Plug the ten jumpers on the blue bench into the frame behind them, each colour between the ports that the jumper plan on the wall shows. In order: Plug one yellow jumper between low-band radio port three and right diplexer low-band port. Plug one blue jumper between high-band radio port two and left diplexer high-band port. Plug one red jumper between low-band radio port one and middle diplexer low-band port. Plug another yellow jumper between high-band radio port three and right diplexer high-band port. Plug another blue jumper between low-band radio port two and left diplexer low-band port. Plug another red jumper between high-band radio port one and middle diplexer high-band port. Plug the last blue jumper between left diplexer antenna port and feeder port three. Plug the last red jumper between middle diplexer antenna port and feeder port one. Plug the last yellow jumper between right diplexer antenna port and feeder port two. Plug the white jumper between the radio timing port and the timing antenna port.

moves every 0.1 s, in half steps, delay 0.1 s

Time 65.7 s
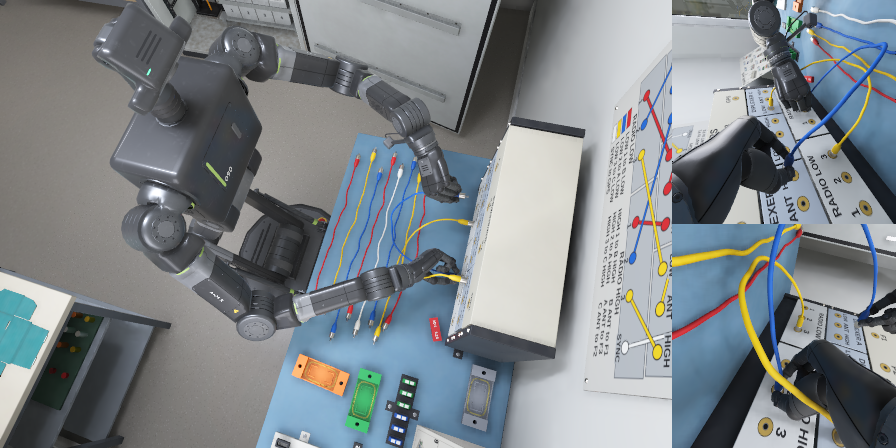C569 R543767310584545468536499593009t515529624i515564625m506543572r490540564l479539558e420747284 L547739353574564480526500597002t513465624i516441626m506455564r490457557l478458552e480734444

R456460512504496511500t500499500m500500502r500500502l500500501 L515514495
R443446518505496515500t500501500i500499500m500500501r500500501l500500501e481502487 L506506500
R433436521505496515500 L500498500
R426430524505496515500
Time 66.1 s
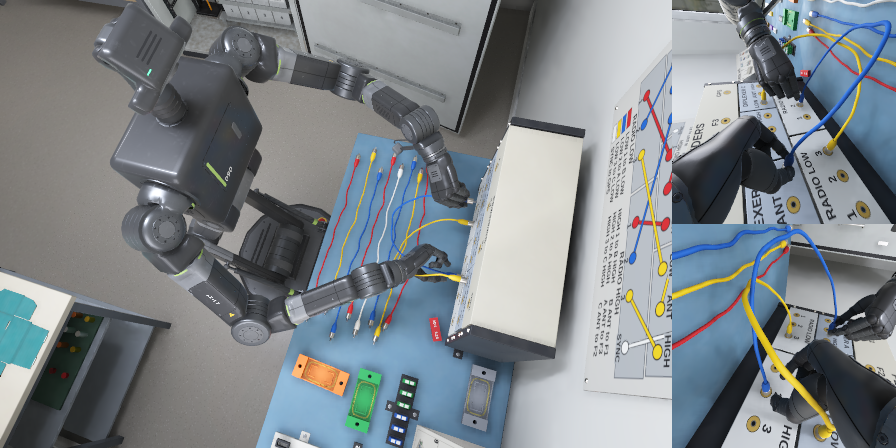C569 R535760312581552471534499594013t515527624i515566625m506543574r490540566l479539559e417748282 L551742352574564481526500597002t513465624i516441626m506455564r490457557l478458552e481734443

R421428523504496513500
R423428520504496513500
R428434506504500513500
R438442484503506510500
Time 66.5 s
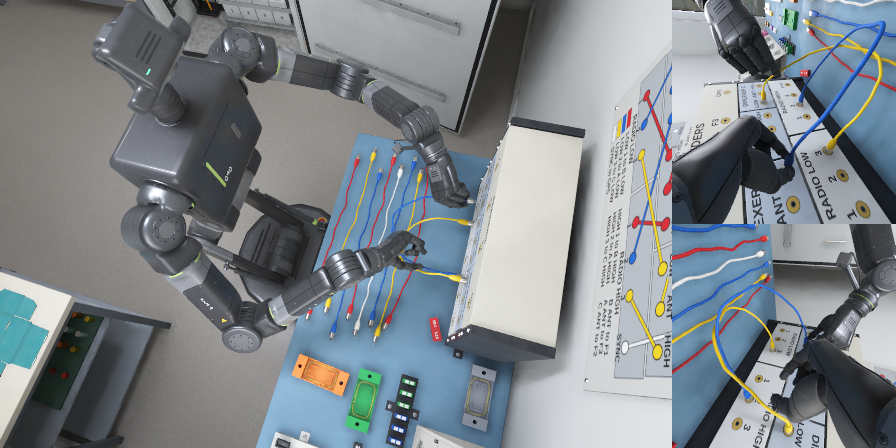C569 R518744317575561476531500595012t515528624i515566625m506543574r490540566l479539559e413746275 L551742352574564481526500597002t513466624i516441626m506455564r490457557l478458552e480734443

R449454453502512506500e476488472
R458466427501518504500e466488467
R462470411501522502500e459486463
R462472407500524500500e456482461
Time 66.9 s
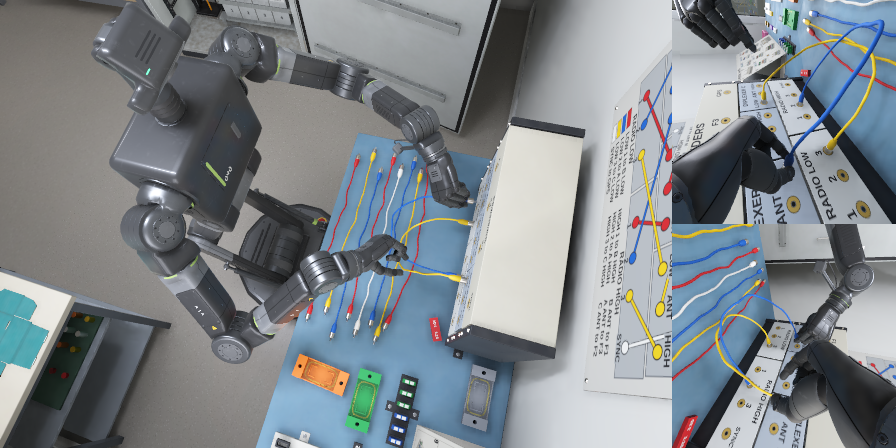C569 R507736306570564469541500591012t515528624i515566625m506543574r490540566l479539559e406743268 L551742352574564481526500597002t513466624i516441626m506455564r490457557l478458552e481734443

R464472406500524500500e455480464
R466474412498522501500e458480467
R474476431498518501500
R482484455500512500500
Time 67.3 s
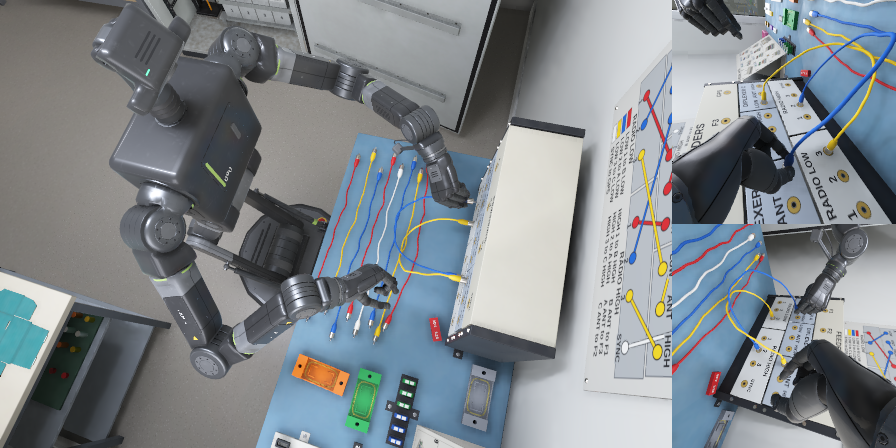C569 R500730286564564458555500584012t515528624i515566625m506543574r490540566l479539559e398739261 L550742352574564481526500597002t513466624i516441626m506455564r490457557l478458552e481734443

R490490476
hold
hold
hold
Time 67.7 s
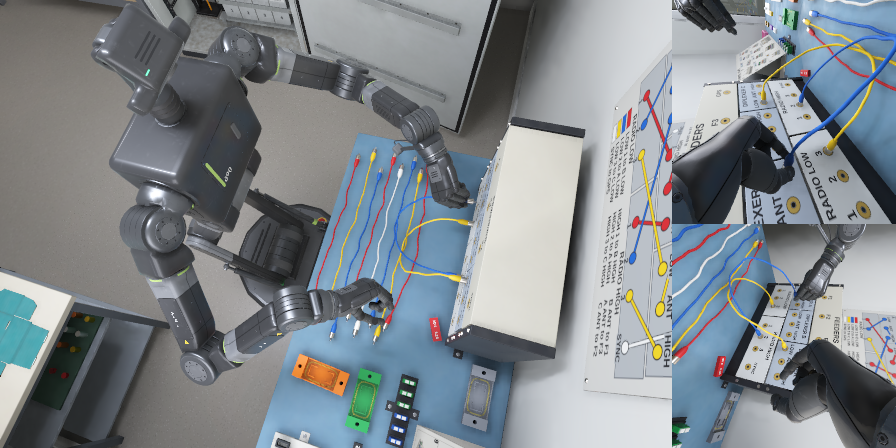C569 R498729282562564456558500582012t515528624i515566625m506543574r490540566l479539559e396738260 L551742352574564481525500597002t513466624i516441626m506455564r490457557l478458552e481734443

hold
hold
L499498503
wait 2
L499496503
L501496502
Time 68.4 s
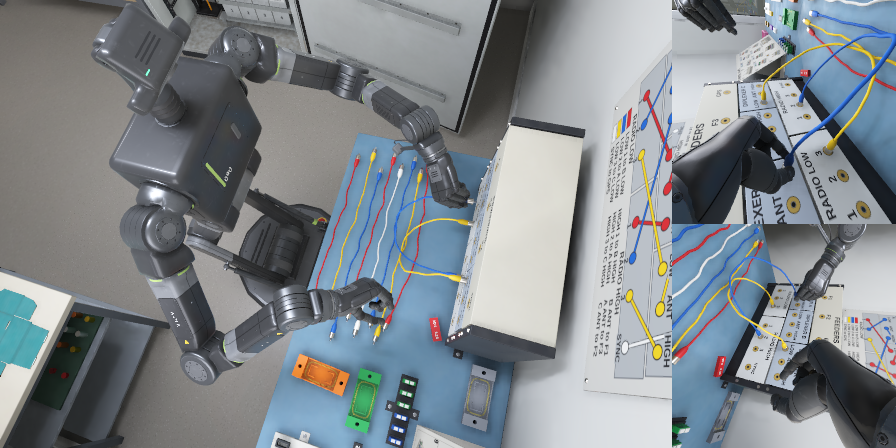C569 R498729282562564456558500582012t515528624i515566625m506543574r490540566l479539559e396738260 L551742352574564481526500597002t513465624i516441626m506455564r490457557l478458552e481734443

R497498503 L506496500501502504500
L512496498
L513496496501502504500
L511496496500500500500
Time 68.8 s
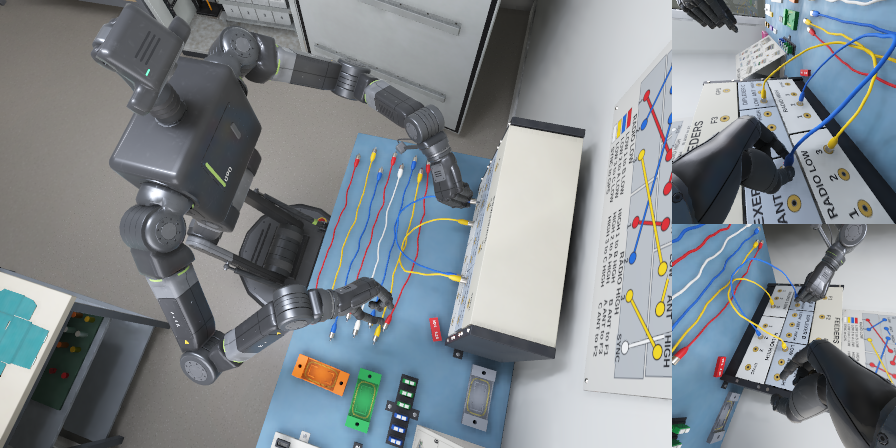C569 R498729282562564456558500582012t515528624i515566625m506543574r490540566l479539559e396738260 L553742351572566480527499596002t513465624i516441626m506455564r490457557l478458552e482732441

L510496499496500495500
L507500502496500487500
L506500505492498475500t501490497
L503500503490498468500t501489497i502510497m500500499
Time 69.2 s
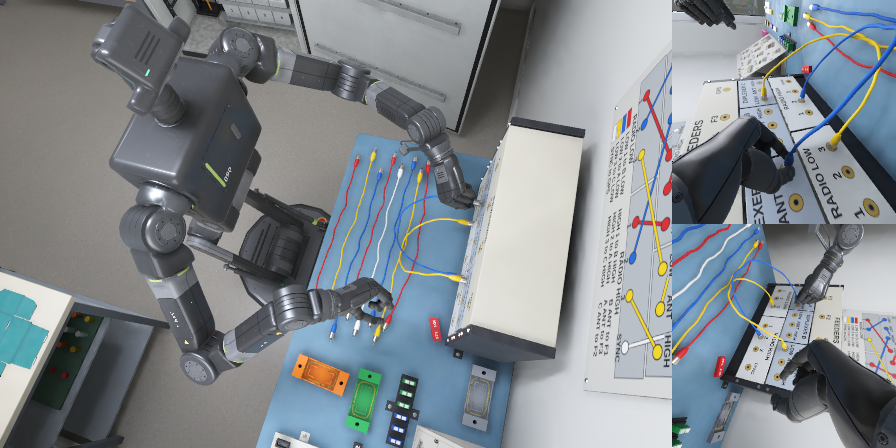C569 R498729282563564456558500582012t515528624i515566625m506543574r490540566l479539559e396738260 L554742350578559479526500596002t514465624i516441626m506455564r490457557l478458552e481734442

R501498502 L504500505490498468500t501487496i502512496r500500499
L504498505492498475500t501486495i502514495l500500499
Lt502485495i502515494m500500499
Lt502483494i502516494
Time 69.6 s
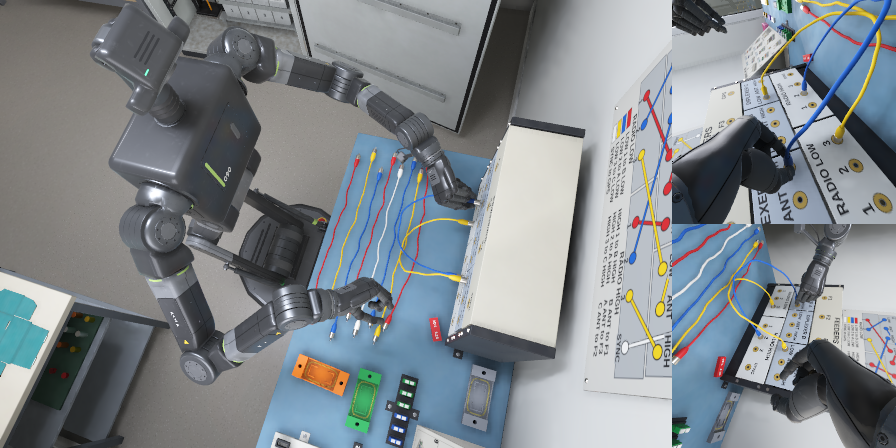C569 R498729282563564456558500582012t515528624i515566625m506543574r490540566l479539559e396738260 L554742351586545476526501597002t514465624i516442626m507455564r490457556l478458551e477738445

L505494503499500498500
hold
hold
hold
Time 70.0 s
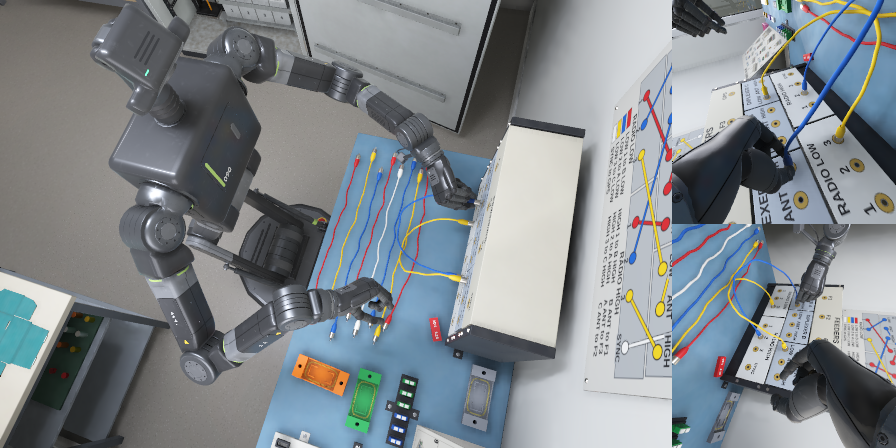C569 R498729282563564456558500582012t515528624i515566625m506543574r490540566l479539559e396738260 L554742351586544476526501597002t514465624i516442626m507455563r490457556l478458551e476738445

hold
L509496503t502479492i503520492
L513496502t504469486i506530485m500500501
L520496502t505465482i507534481
L523496501t505465482m500500499
L525496500i507534481m500500499
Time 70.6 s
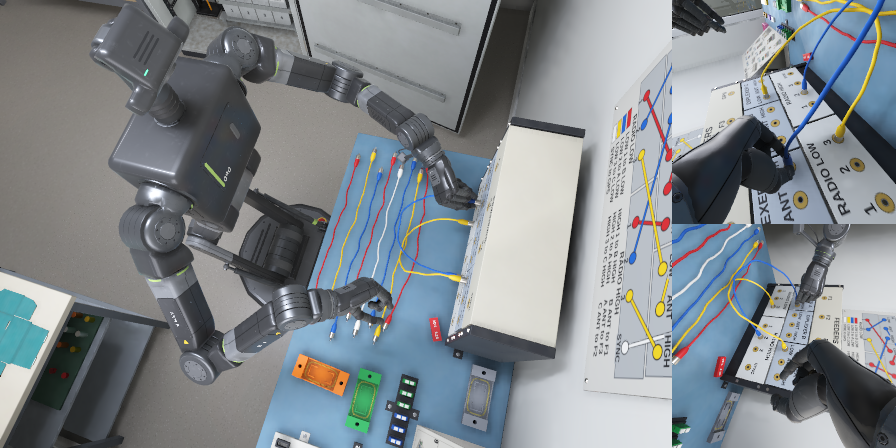C569 R498729282563564456558500582012t515528624i515566625m506543574r490540566l479539559e396738260 L555742350586545476526501596000t514464624i516442626m507455564r490457556l478458551e477737444

L530498501
hold
Lt506466483i507535480
hold
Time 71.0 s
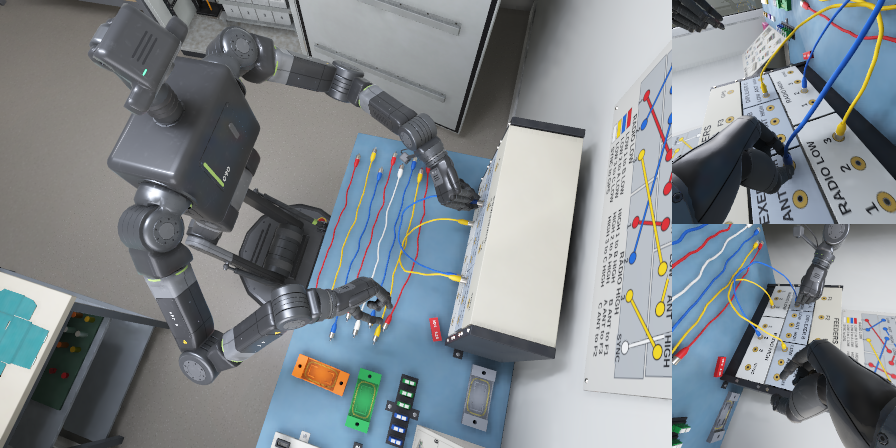C569 R497729282563564456558500582012t515528624i515566625m506543574r490540566l479539559e396738260 L556742350586545476527501596000t514463624i516442626m507455563r490457556l478458551e478737444

hold
L516498503
L510498505t504474489i505528487
L504498505t501491497i501510497
L497496505t500501500i500499500
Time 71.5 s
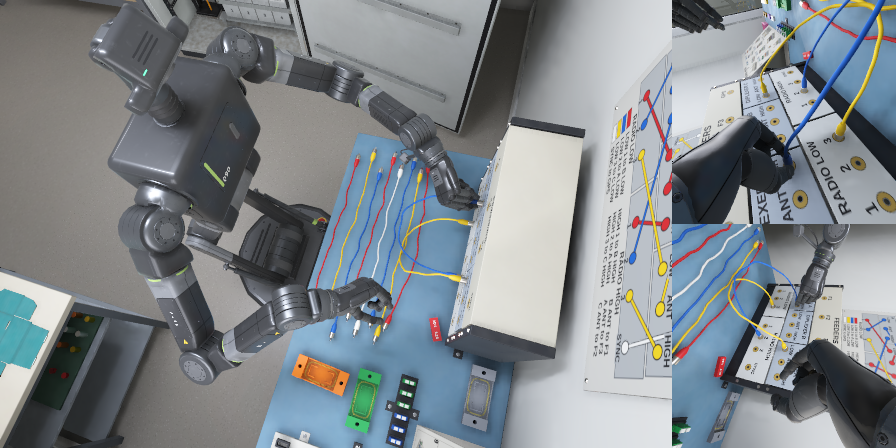C569 R498729282563564456558500582012t515528624i515566625m506543574r490540566l479539559e396738260 L556742350586544476526501596000t513464624i516442626m507455563r490457556l478458551e477737444

L497496505
L495494504t500501500i500499500
L485484507501500504500t501502500i500499500
L474474510503502510500t501503500i500499499
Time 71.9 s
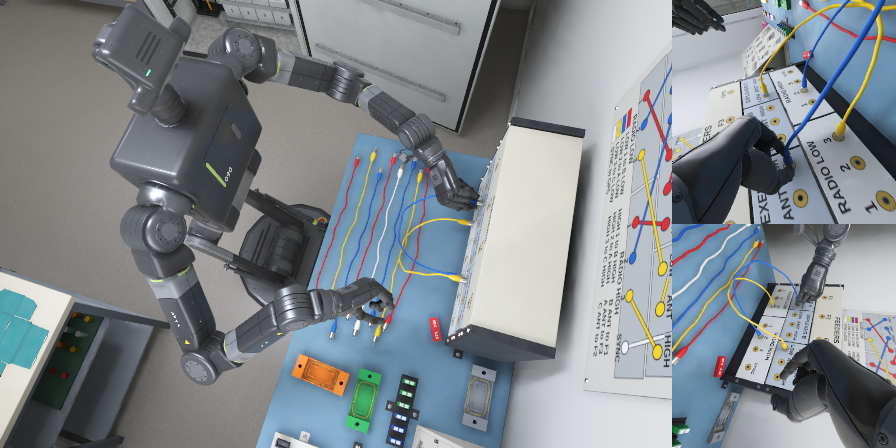C569 R499729282562564456558500582012t515528624i515566625m506543574r490540566l479539559e396738260 L555741351586545476526501597004t513466624i516438626m507455563r490457556l478458551e477737445

L459462517505502515500t501505500i499496499m500501504r500501502l501502502
L451456524506498519500i499497499r500502506l500501503
L453468536503490516500i499498500m500501507l501502506
L458486547501478510500m500500505l500500504
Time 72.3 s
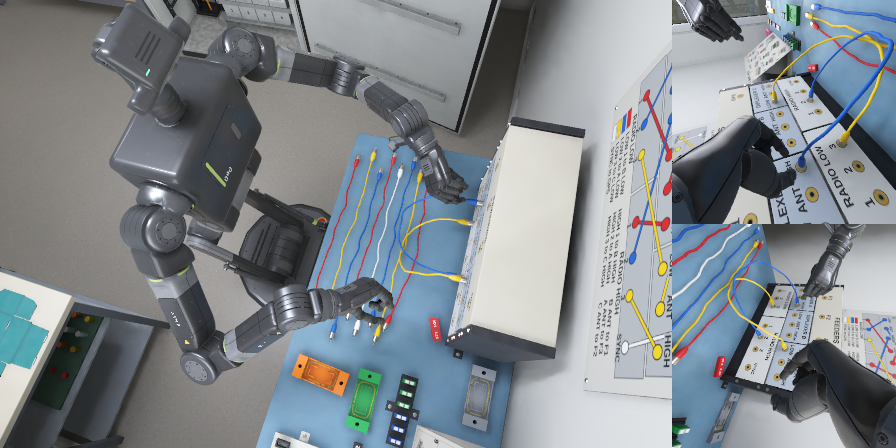C569 R498729282563564456558500582012t515528624i515566625m506543574r490540566l479539559e396738260 L547734354581554479525501597010t514470624i515436625m507456566r490459560l478460554e478735448

R498498501500502500500t501504499i501495499m500500499r500500499 L467506556500470506500m500499504r500500502l500500502e464530520
R496500501500504500500t500501500i500499500m500501500r499500500 L473514561499464504500t501500501m500500502r500500502l500500502
R494506502500512500500t500504499i500496499r500500499 L476520564499462503500m499500502r500500502
R492514501500520500500t501509498i501491498m500500497r500500497l501501498 L478520564500462500500m499500502r500500502
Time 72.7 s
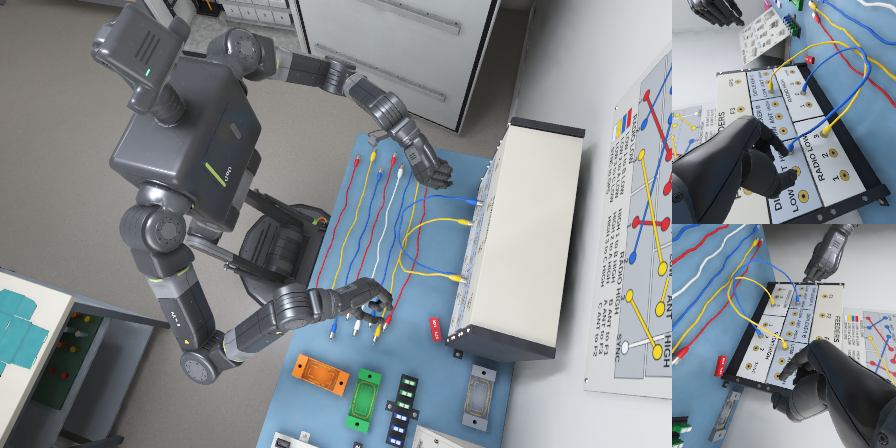C569 R498729282561564454560500580009t515530624i516564625m506544574r490540566l479539559e396738260 L541736367581558496503502600011t515471624i515435625m507456572r490459564l478460558e472740452

R487522500498530501500t500501500i500499500m500499500r501500500l501500500 L479520561500462500500m500500502r500500502l501500501
R486526496498536501500t500496501i499505501m500500501r500500501l500500501 L479520561498462501500
R484528497500538500500r500500502 L478520562499460503500m500500501
R484526497499538498500 L479520561501462502500l500501501
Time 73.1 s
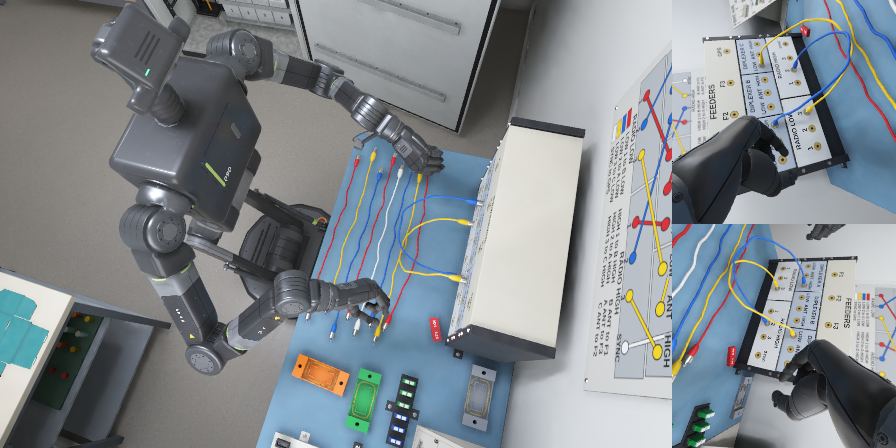C569 R495735280550565442576500565007t515531624i515563625m507544574r490540565l479539559e396743265 L536741381579559518476503597010t515471625i515435625m506456574r490459566l479460559e462746455

R486528496500538500500 L479520561501462502500
R486528496500538500500 L480522563499462503500
R486528494498538501500 L482520562498462501500
R486528494498538501500 L483520560500462500500
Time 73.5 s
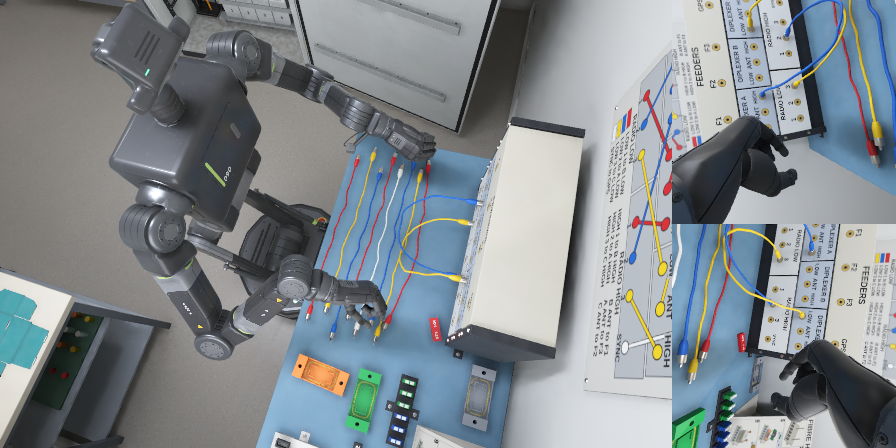C569 R492741279532565431591500542010t515529624i515565625m507544574r490540566l478539560e397750274 L532745394570560538450503587010t515471625i515435625m506456574r490459566l479461560e454751456

R487528493500538500500 L484522555501462502500
R487528493500538500500 L488530550499460503500
R492532494500538500500 L507548527499462504500
R497538497498538501500 L522566504499462504500
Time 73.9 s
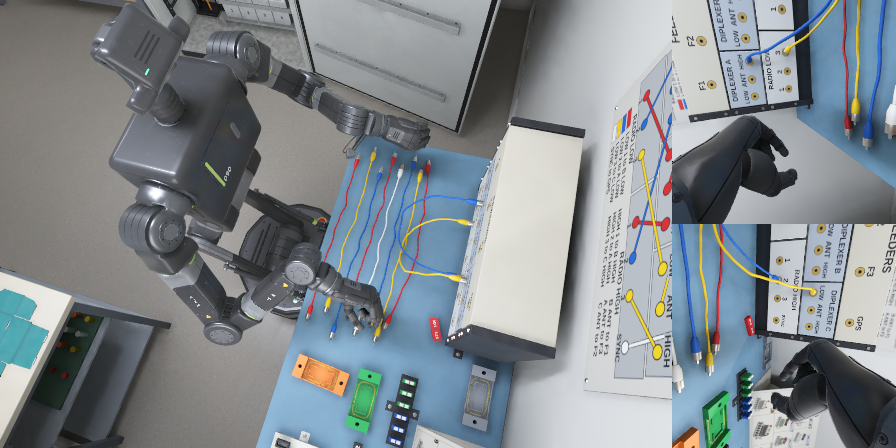C569 R488747277512565425599500516010t515529624i515565625m507544574r490540566l478539560e399755282 L529751406556561555428503570010t515471625i515435625m506456574r490459566l479461560e447755455

R514554498498536501500 L534578481500464506500
R532570502500534500500 L536580468499468504500
R544580507500532500500 L528566464499478503500
R546580513500528500500e542502541 L518550463499488503500
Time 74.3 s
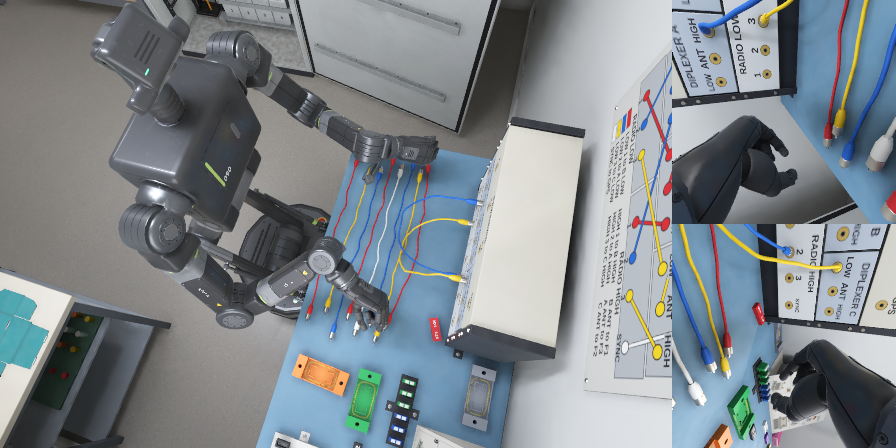C569 R491760277492565424599500490010t515529624i515565625m507544574r490540566l478539560e403758292 L535768403539564567413500550010t515471625i515435625m506456574r490459566l479461560e447759441

R541562523500518500500e542490512 L509528474
R532544530500510500500e537484492 L501514483
R520526525e525488494
R512516519 L497500499
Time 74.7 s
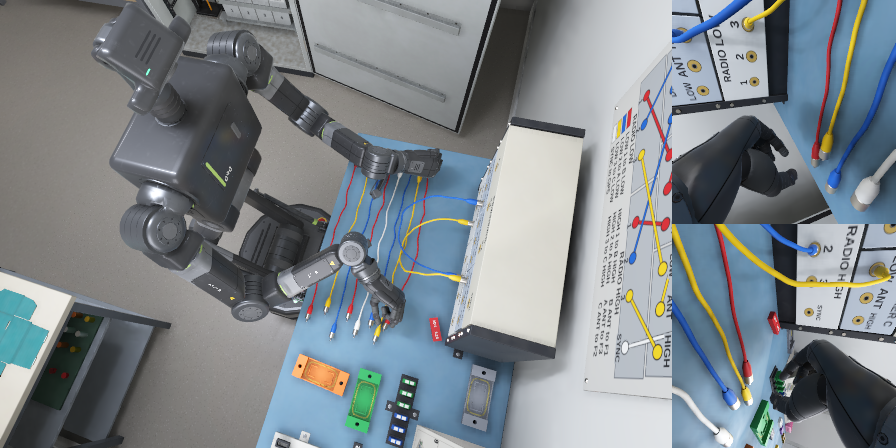C569 R499772282482564425597500477010t515529624i515565625m507544574r490540566l478539560e412757297 L537774398536564568412500547010t515471625i515435625m506456574r490459566l479461560e448760433

hold
R501500504
R498498501
hold
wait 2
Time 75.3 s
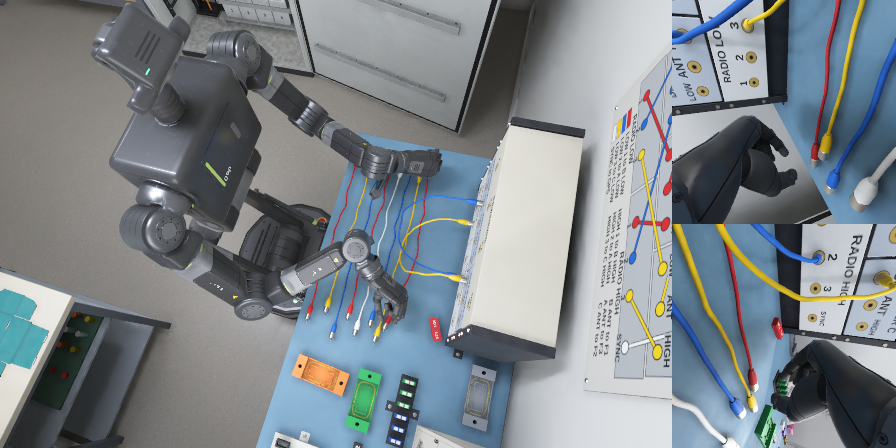C569 R501774284483564425597500478010t515529624i515565625m507544574r490540566l478539560e414756297 L537774398536564568412500547010t515471625i515435625m506456574r490459566l479461560e448760433

R499498498
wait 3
R498504501499506498500 L499502498499492498500e505498496
R498512501499514496500 L499508498499486498500e512496490
R498520501498524494500 L499516498499478496500e518494484
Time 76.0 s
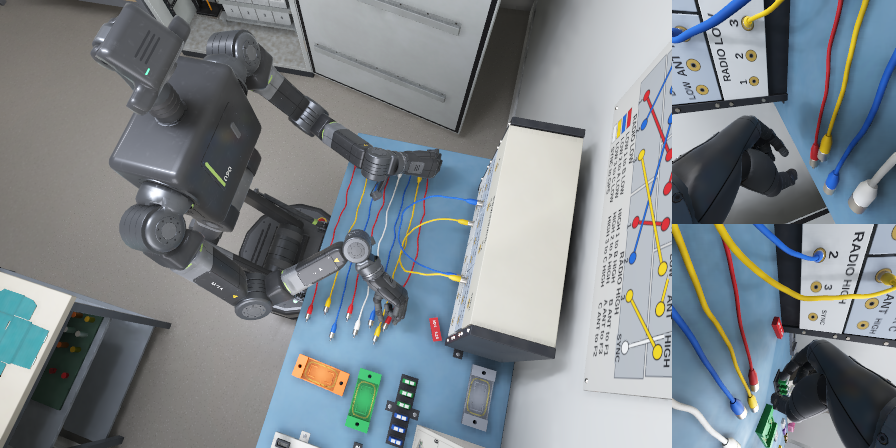C569 R500775284480564426596499473010t515529624i515565625m507544574r490540566l478539560e415756299 L537775398533564569410501543010t515471625i515435625m506456574r490459566l479461560e449759432

R498526501498530494500 L499522498498470494500e523492480
R498528501498528494500 L501524497498468494500e526490475
R497528499497522497500 L499524498499472496500e518492471
R497528499497514497500 L497526499499480496500
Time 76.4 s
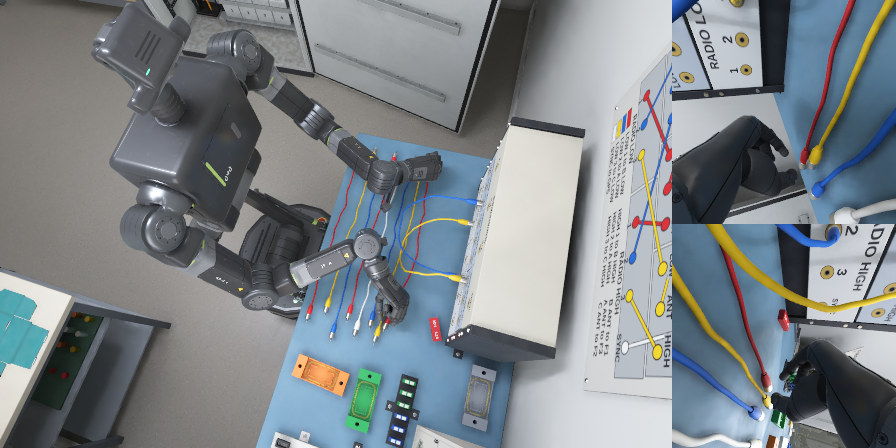C569 R500781284468564430589496455010t515529624i515565625m507544574r490540566l478539560e419756305 L536780398520564574403504523010t515471625i515435625m506456574r490459566l479461560e453757428

R498526501499506498500 L498526501499488498500
R496520501 L498524501
R498510501 L498516501
Rt501499501 L498508501
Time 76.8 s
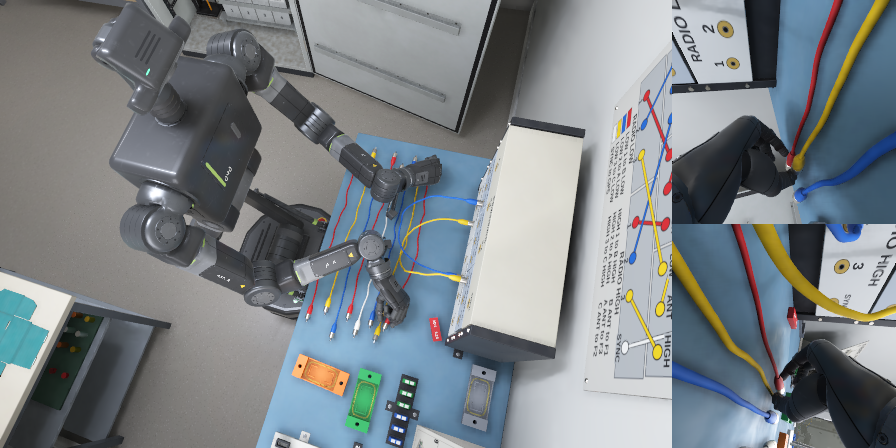C569 R500785284467564431588494453009t513530624i515565625m507544574r490540566l478539560e419756306 L536784398517564575402505518010t515471625i515435625m506456574r490459566l479461560e453757425

Rt503498501
Lt502501500
Rt502503501i500496501 Lt501494500i500505500
Ri500496500
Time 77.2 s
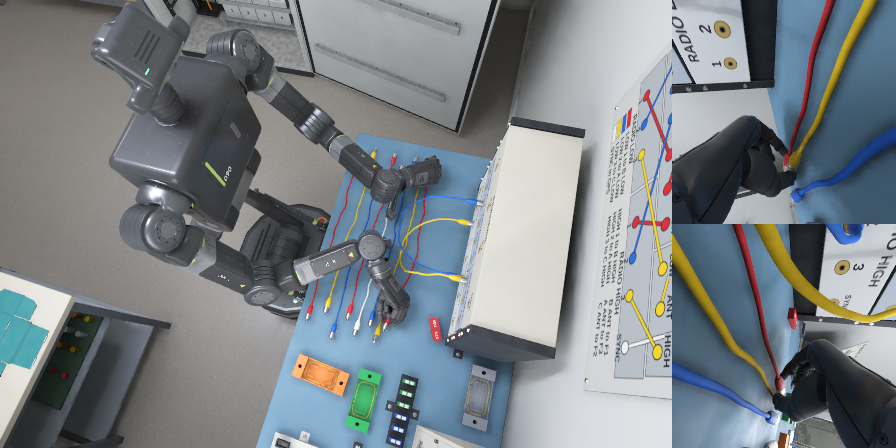C569 R500785284467564431588495453009t513530624i515565625m507544574r490540566l478539560e419756306 L536785398517564575402505518010t513471625i515435625m506456574r490459566l479461560e453758425

Rt503505500i501494500 Lt502494500i501505500
Rt503506500i501494500 Lt502494500i501505500
Rt503506500i501495500 Lt502496499i500503499
Rt503504499i500496499 Lt502492497i501507497m500500499r500500499l500499498
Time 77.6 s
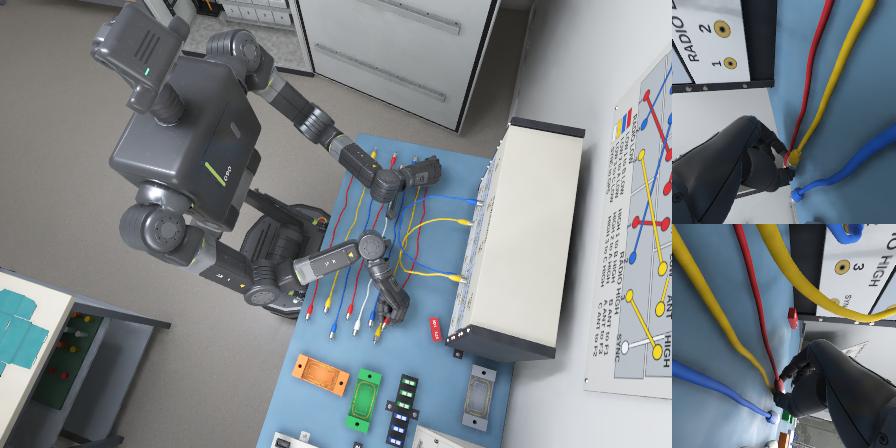C569 R500785284467564431588495453003t512534625i516559626m507544574r490540566l478539560e419756306 L536785398517564575402505518003t513466625i516440626m506456574r490459566l479461560e453758425

Rt504509497i501490497m500500499r500500499l500500499 Lt503489496i502510496m500500497r500500497l501500497
Rt504514496i502486496m500500497r500500497l501500497 Lt502493498i501506498l501499497
Rt504515496i502486495 Lt502494499i501505499m500500497r500500497l501500497
R497502499m500500497r500500497l501501497 Lt502493498i501506498m500500497r500500497
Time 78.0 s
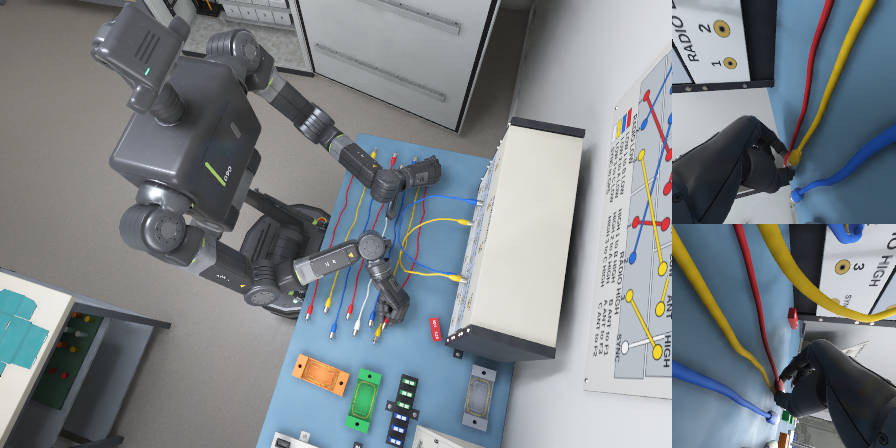C569 R500785284467564431588494453001t511534625i516558626m507544572r490540564l479539557e419756306 L536785398517564575402505518002t514465624i516441625m506456571r490459563l479461556e453758425

Rm500500497r500500497 Lt502494498i501505498m500500497r500500497l500500498
Rm500500497r500500497l500500498 Lt502493498i501506498m500500497
Rm500500497r500500497l500500498 Lt502495499i500505499m500500497r499499498l500499499
R497496499
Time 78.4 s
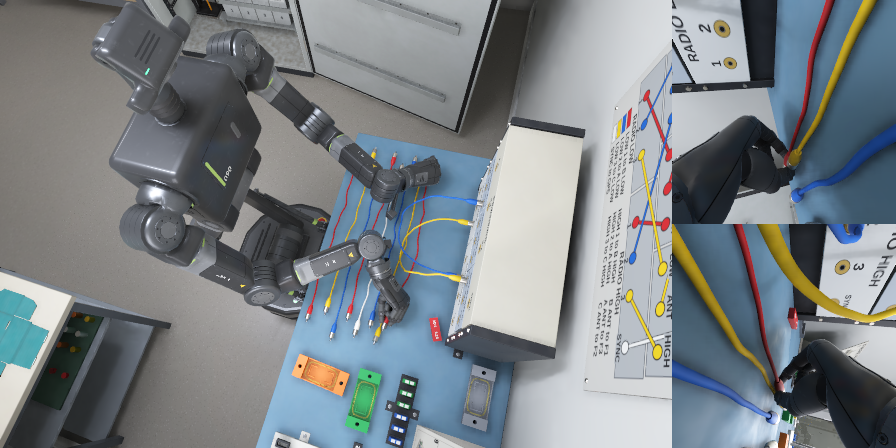C569 R500785284467564431588494453001t511535625i516558626m507544568r490540560l479540554e419756306 L536785398517564575402505518002t514465624i516440625m506456567r490459560l479460554e453758425

R497488499m500500497r500501497l500501498
R505480496t504513496i502488496m500500497l500501498
R522476495m500500497l500501498 Lt502494498i501506498
R536480495m500500497r499501499 Lt502495498i501505498
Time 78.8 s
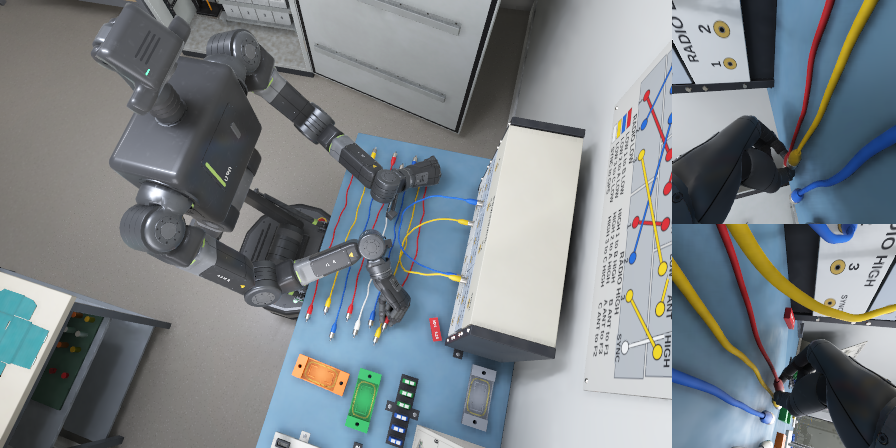C569 R501783284467564431588495453002t512534625i516557626m507544565r490541557l478541552e420756306 L536785398517564575402505518002t513465624i516440625m506456566r490459559l479460554e453758425

R546490494m500501498l500501499
R541504496t504511497i502490497m500501500 Lm500500501
R522516497t503505498i501496498m500500502r500500503l501499503 Li500504499
R506520498t502498499i499503499m500499506r500499504l501497505 Lt502493499
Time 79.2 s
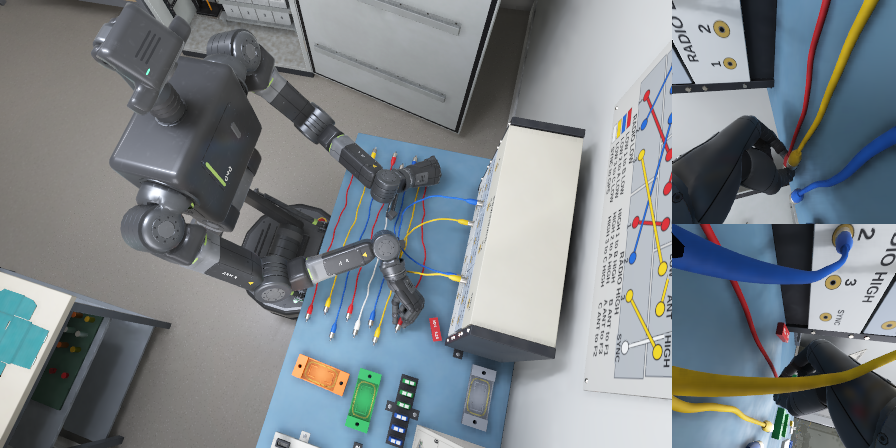C569 R509782282467564431588495453002t513534625i516558626m507545563r490542557l478542551e427752307 L536785398517564575402505518003t513466624i516441625m506456566r490459559l479460554e453758425

R499514498t501496500i499505500m500499506r500499508l500499504 Li501505499m500500499
R498508501t501496500i499505500r500499506l500499502 Lt502494499r500499499l500499499
Rm499500502r500500504l500500502 Lt502495499i501505499
R498502501m499500502
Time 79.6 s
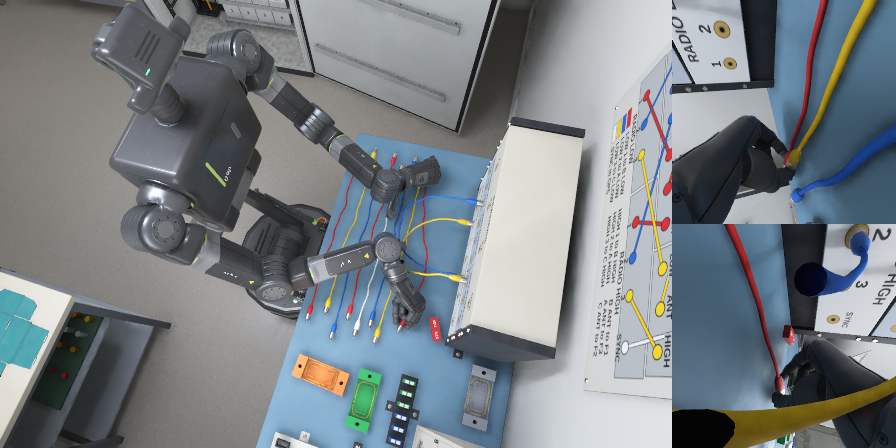C569 R510785282467564431588495453008t514531624i515563626m507544570r490540565l478539557e428752308 L536785398517564575402505518002t514465624i516440625m506456566r490458558l478459553e453758425

R498502501m500500502r500500501l500500502 L498500501t502494498i501506498l501501501
R498504501m500500502 Lt502492498i501507498l501500500
R497504499t503498501m500500502l501500502 Lt502491497i501508497m500500499r500500499l500500499
Rt503504501i501495500m500499502 Lt502490497i501509497m500499498r500499498
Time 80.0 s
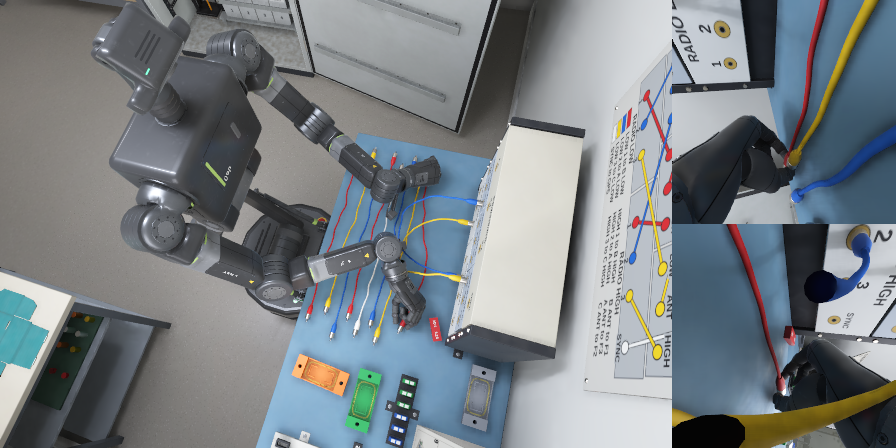C569 R510785282467564431588495453009t513531624i515564625m506544573r490540566l478539559e428752308 L536785398517564575402505518002t514465624i516441625m506456566r490458558l478459553e453758425

R496504499 Lt503489497i502510497m500499498l500499499
Rt503506500i501494500m500500501 Li502511497l500499499
Rt503507500i501493500 Lm500500499
Rt502507499i501492499 Lr500500499
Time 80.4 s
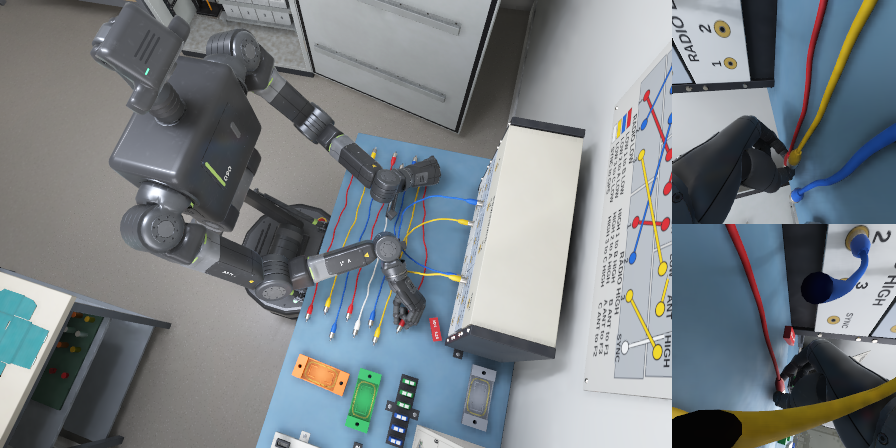C569 R510785283467564431588494453004t513534625i515561626m506543574r490540566l479539560e428752308 L536785398517564575402505518002t514464624i516441625m507455564r490457557l478458552e453758425

Rt502504499i501494498
Rt503507497i502490496m500500499r500500498l500500499
Rt503511496i502486495m500500497r500500497l500500497
Rt503513496i502485495r500500497
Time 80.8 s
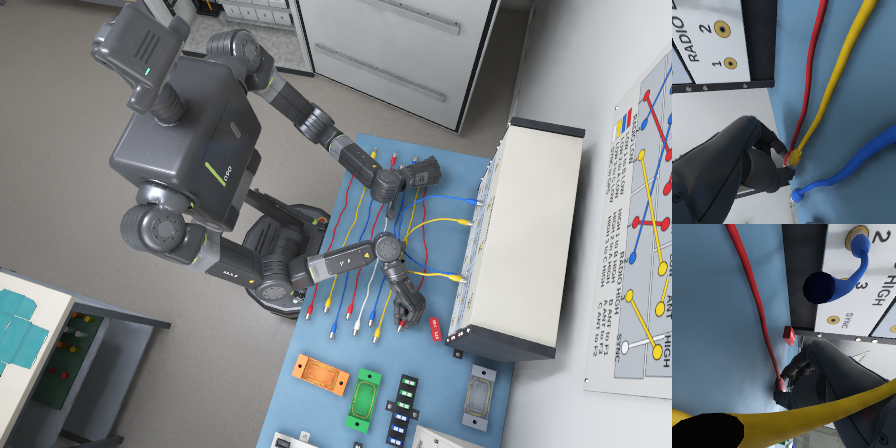C569 R510785282467564430588494453001t513536624i515560626m506544573r490540565l479539558e428752308 L536785398517564575402505518002t514465624i516441625m507455563r490457556l478458551e453758425

Rt503512496m500500497r500500497l501501497
Rm500500497r500500497
Rm500500497r500500497l501501498
Rm500500497r500500497l500500498
